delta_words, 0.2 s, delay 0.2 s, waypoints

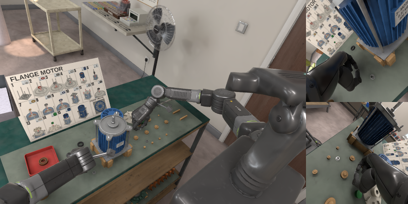R 62 780 732, -1 100 0, -76 0 -65, 1, tips 18 35 106, 18 58 108, 6 44 69, -10 41 61, -21 40 55. L -161 781 483, 0 100 0, 43 0 -90, 0, tips 17 -35 106, 19 -56 107, 6 -43 69, -10 -41 61, -21 -40 55. Base. Camera 1664, 11 62 77, 99 -17 0

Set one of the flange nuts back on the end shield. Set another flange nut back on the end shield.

R up 10 tipaway 0 close 1t500502499i500497499m500500500r500500501l500500500 L up 10 tipaway 0t500498499i500502499m500500500r500501500l500500500 B500500500
